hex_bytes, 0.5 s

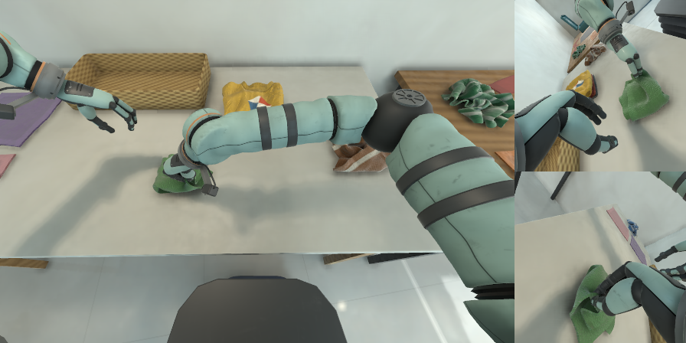R -173 412 223, 0 99 12, -100 -1 7, 0, tips 11 37 103, 15 47 105, 3 45 104. L -323 324 316, 0 100 1, -96 0 -27, 31, tips 13 -18 105, 18 -61 105, 3 -61 106. Base. Head 0 45. Camera 467, 0 86 51, 100 0 0

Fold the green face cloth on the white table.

7F88007D6800800800E9E7D768C89B80A8E385B7FB8908338008008008008008009F6800800800800800800800800800800800800800800
